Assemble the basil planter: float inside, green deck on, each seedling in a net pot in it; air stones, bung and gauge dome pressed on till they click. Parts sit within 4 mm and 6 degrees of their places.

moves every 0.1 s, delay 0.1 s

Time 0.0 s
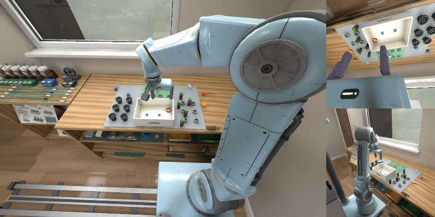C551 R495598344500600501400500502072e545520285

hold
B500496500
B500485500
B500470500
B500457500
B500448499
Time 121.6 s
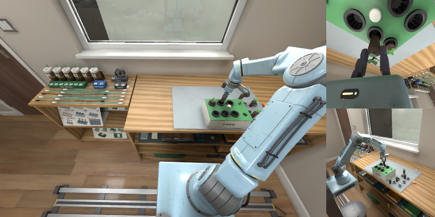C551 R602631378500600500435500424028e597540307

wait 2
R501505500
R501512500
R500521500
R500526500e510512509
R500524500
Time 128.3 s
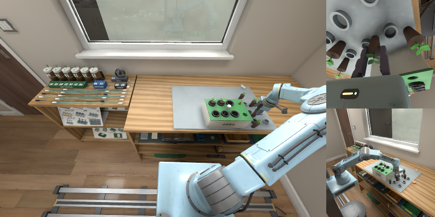C551 R664657365500600500465500406028e631569302

R485457504500501500500
R475456507500503500500
R465461510500504500500
R459466511500504500500
R456472512499504500500
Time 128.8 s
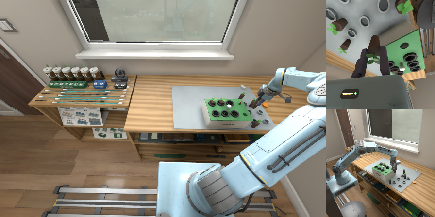C551 R651635369500600501461501408028e621555300

R453475513499505501500
R452476513500506501500
R453479512500505500500e477484502
R458494511500504500500
R465510509500504500500
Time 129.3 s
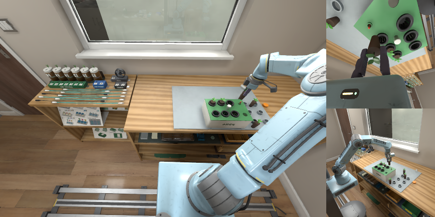C551 R626622376500600500453500412028e607543301

R479519506
R491520502500501500500
R498515501
R499509500
R500504500
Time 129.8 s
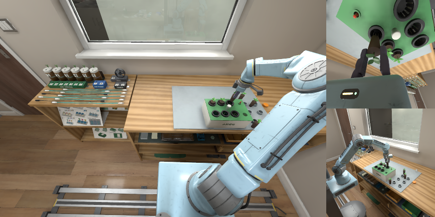C551 R618630378500600500450500414028e605544305

hold
hold
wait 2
R500505499
R500512498
R501521499
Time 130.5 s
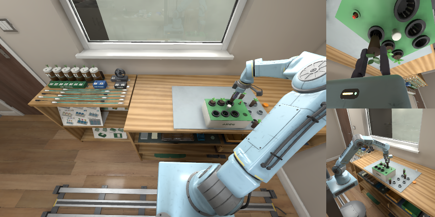C551 R618632377500600500450500414028e605544306

R500526499
R500524500
R500517500
R500512500
R500508500
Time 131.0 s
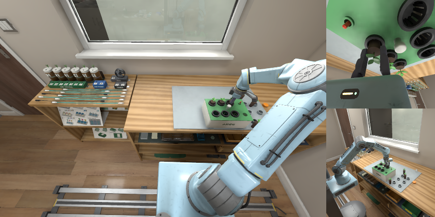C551 R618643377500600500450500414028e608549309

hold
hold
R500501500500500500510
hold
R500500499
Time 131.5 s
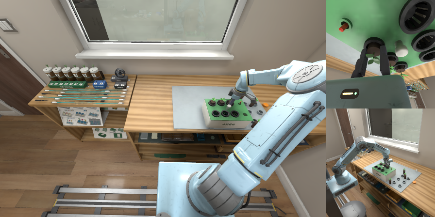C551 R618645377500600500450500413031e609550310

hold
hold
R499500499
R499499499
R499494499
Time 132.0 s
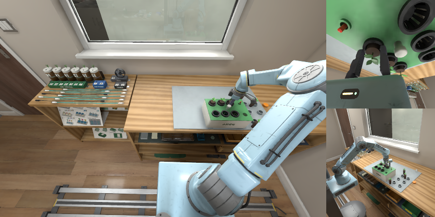C551 R618645377500600500450500413038e608549309

R501487500
R505476501500502500500
R512469503501504501508
R527476505502510502500e509501493
R543488508502515502500e517513498
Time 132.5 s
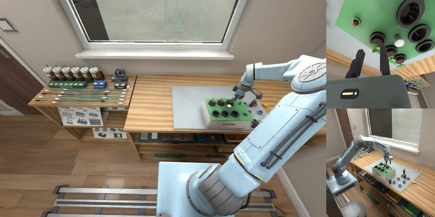C551 R621634377500600502446501416040e607546306

R551501510502518503500e521521505
R551507510503519503500e522525508
R552509510503519502500e521528509
R552510510503518502500e520531510
R551509510503518502500e519533512
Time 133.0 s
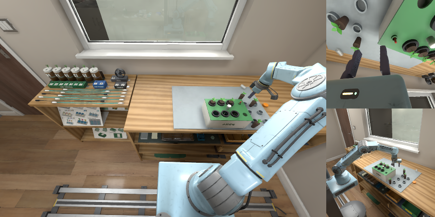C551 R649635383496600507420501439046e617557308

R550510510503518502500e518537514
R544516509502516502500e516539514
R534522507502512501500e513536513
R520523504501507500500e509527508
R509521502501503500500
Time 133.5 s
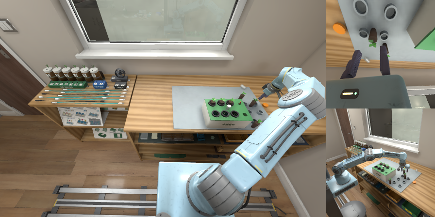C551 R672644387495599513407500464046e626577316

R504515501
R501508501500501500500
R500503501
hold
hold
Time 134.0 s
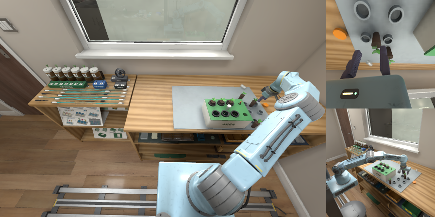C551 R673649388495599513406500466046e628583317

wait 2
R498503503
R496507508
R495513513
R495518514
R498519510
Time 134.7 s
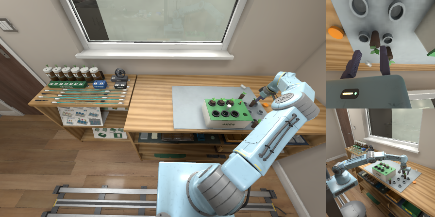C551 R672652391495599513406500466046e628586320

R501517504
R502512500
R500508500
hold
hold
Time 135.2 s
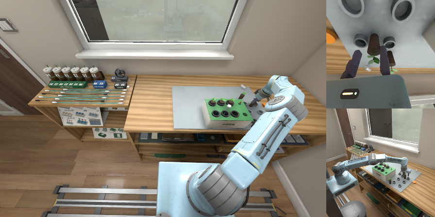C551 R672660393495599513406500466046e628592322

R500500500500500500479
hold
hold
hold
hold
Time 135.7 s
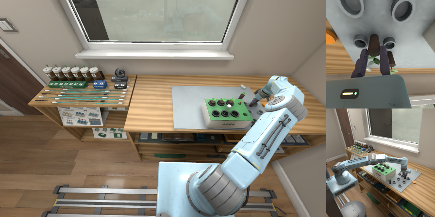C551 R672660393495599513406500466028e628592322

R500500500500500500496
R500500500500500500496
hold
hold
R500494500
R500486500
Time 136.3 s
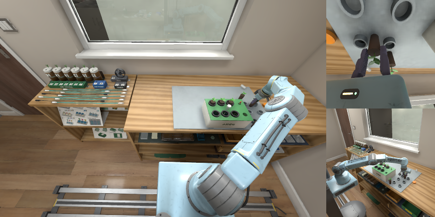C551 R671660393495599513406500466028e628592322

R499474500
R496464499
R489456495500501500500
R480453492500502500500
R469459487500504500500
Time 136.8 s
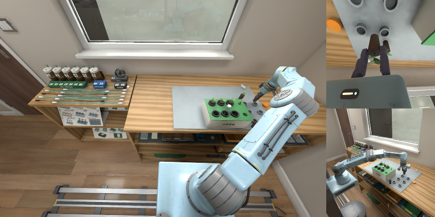C551 R668642392496599513405500467028e625581320

R460468484500505500500
R454476481500505500500e481449473
R452482480499505501500
R452485479499506501500
R450486480500506500500
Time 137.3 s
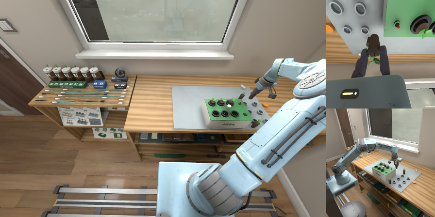C551 R645628382497599514403500476028e615554307

R450486480500505500500
R450486480499505501500
R451486480499506501500
R450486480500506500500
R450485480500506500500
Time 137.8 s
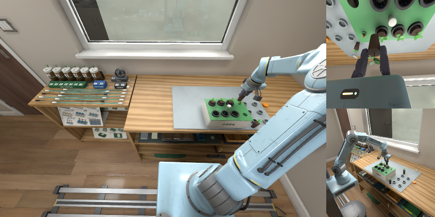C551 R618620371498599514401500487028e598535296

R451487480499506500500
R451493480499505500500e469482482
R452502481500505500500
R462516484500504501500
R474528489500503501500
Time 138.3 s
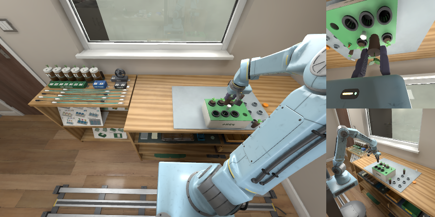C551 R591618360500599514400501498028e580523286

R487530494
R494525497
R498516499
R500509500
R500504500
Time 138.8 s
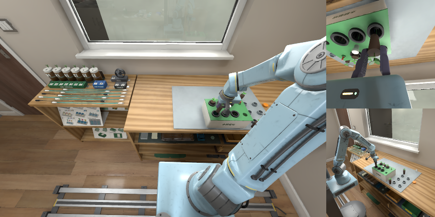C551 R586631358500599514400500500028e580525290

hold
hold
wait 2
R498505500
R497511501
R498520501
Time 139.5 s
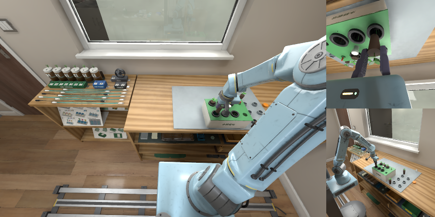C551 R586632358500599514400500500028e580525292

R500526500
R500524499
R500518499
R500513499
R500508500
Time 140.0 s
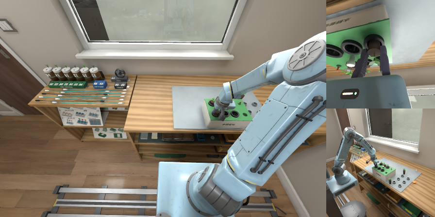C551 R585643358499599514400500500028e583530300

hold
hold
R500501500500500500510
hold
R500500500
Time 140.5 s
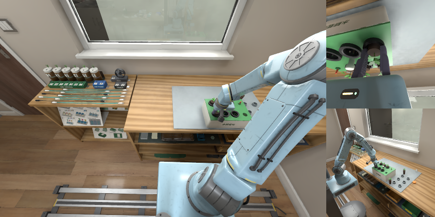C551 R585646358500599515400500500029e583530301

hold
hold
R499500500
R498499500
R498495500
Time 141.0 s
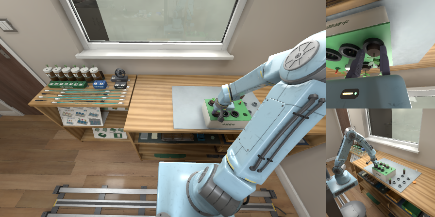C551 R585646358500599514400500500038e583530301

R500489500
R504478499
R509471498499502500508
R524476495498504500500
R540487494497506501500
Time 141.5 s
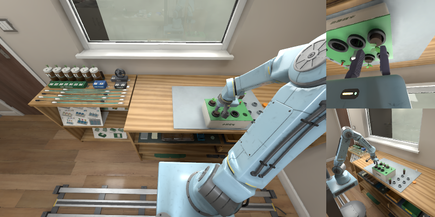C551 R588635357500599514400500502042e582527295

R549500492497507501500e523506494
R550508491497508500500e527510499
R550511491497508500500
R550511491497508501500
R550511491497508501500
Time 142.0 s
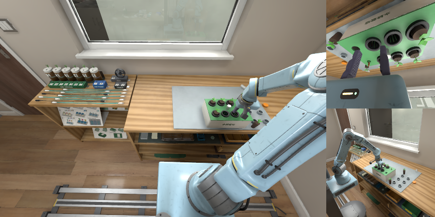C551 R614637352501600508401499516046e593530292

R549511491497507500500
R549511491497507500500
R549511491497508500500
R543511493497507500500
R536511494498505500500
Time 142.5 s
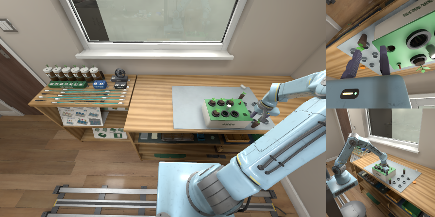C551 R641643348500600502405499530046e607539294

R525513495499504500500
R514514497
R505511499
R502507500
hold
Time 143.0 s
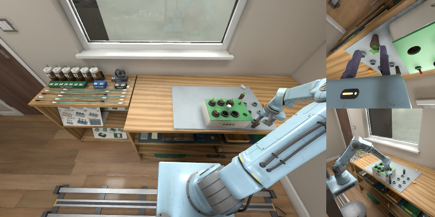C551 R651649346500600500406500534046e614545295

hold
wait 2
R500501500
hold
R500500500499501500500
hold
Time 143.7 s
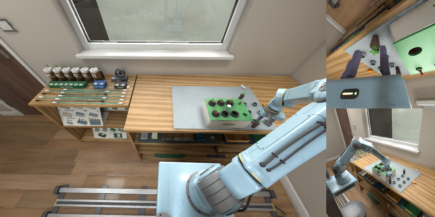C551 R651650346500600500406500534046e615546296

R500500500500500500500
R500501501
R501503503
R503507506
R505514508
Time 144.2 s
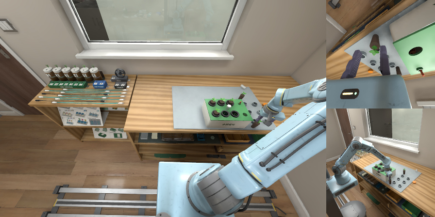C551 R651650347500600500406500535046e615546297

R507519509
R506519506
R503515502
R501510500
R501506500
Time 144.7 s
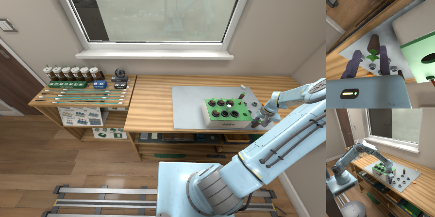C551 R654659350500600500406500535046e619553301

R501503499
R500501500
hold
R500500500500500500479
hold
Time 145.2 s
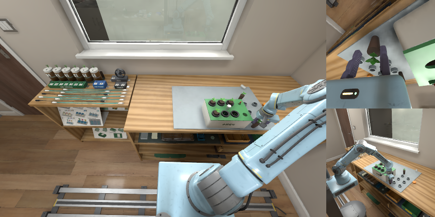C551 R654661350500600500406500535046e619554302

hold
hold
hold
hold
R500500500500500500495
hold
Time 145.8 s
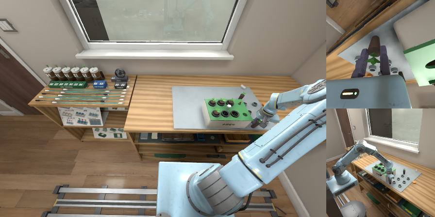C551 R654661350500600500406500535028e619554301

hold
hold
hold
R500495500e501498496
R500488500
R500478500
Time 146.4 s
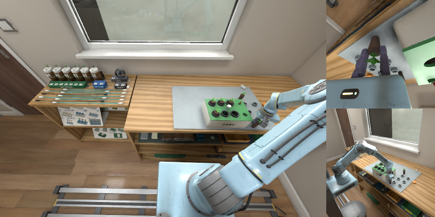C551 R654659350500600500406500535028e620554301

R499468501
R496459501
R490454501
R479457504
R468463506500499500500
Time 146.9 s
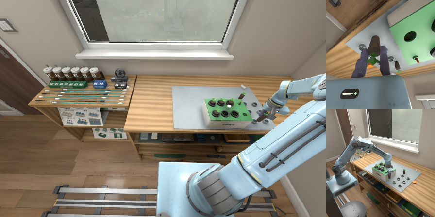C551 R651639350500600500406500535028e612544296

R459475508
R454484508
R451491509
R450495509e477489500
R449496509e479490500
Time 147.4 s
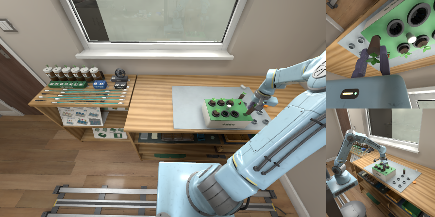C551 R627628354500600500406500534028e597533294

R451496508
R455497508
R463499507
R475505504
R485511502
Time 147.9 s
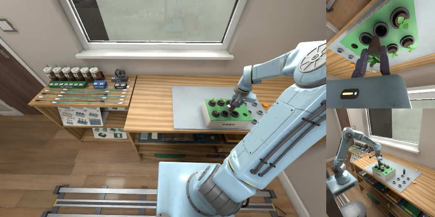C551 R603627359500600500406500534028e586528295

R494511502
R499506501
R500503500
hold
hold
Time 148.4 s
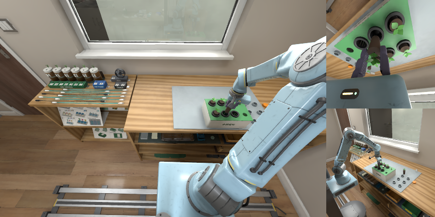C551 R600631359500600500406500534028e585529297

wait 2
R500506499
R500512499
R500520499
R500526500
R500524500
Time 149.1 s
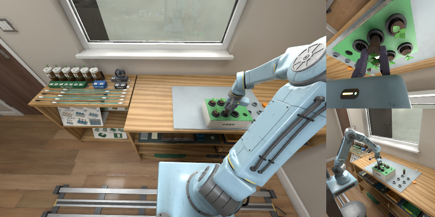C551 R600636359500600500406500534028e587531300

R500518500
R500511499
R500508500
hold
hold
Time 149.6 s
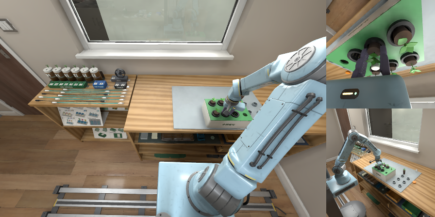C551 R600645359500600500406500534028e589535304

R500500500500500500510
R499500500
R498500500
R498499500
R499495501
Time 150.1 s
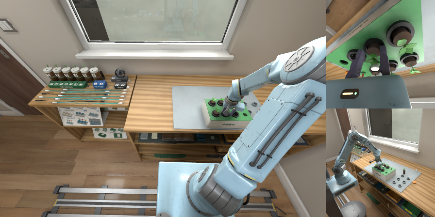C551 R600645359500600500406500534038e589535305

R500489501
R502479502500501500500
R506471506501503500500
R516472517502506498500
R526480529503510497508
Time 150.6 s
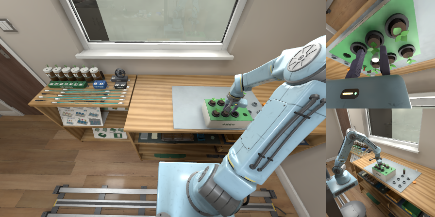C551 R601637360501600501407500536038e587531301

R533491536503513497500e512514515
R536500537504514497500
R537504537505514496500
R535504538505514496500
R535503538504514496500
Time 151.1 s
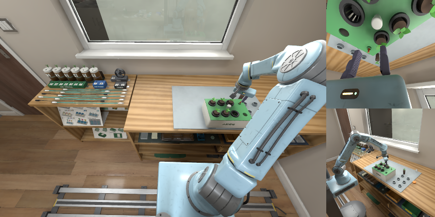C551 R618632378508599507418502557046e592539309

R537504538504514496500
R536504538505514496500
R536504538505514496500
R535508537505514496500
R533514535504513496500
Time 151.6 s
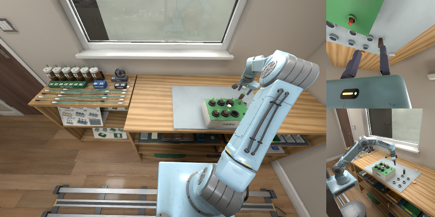C551 R638633399517598512436502577046e597554324

R527522527503510497500
R518528518503507497500
R510527510502504498500
R504523505501502499500
R501515502
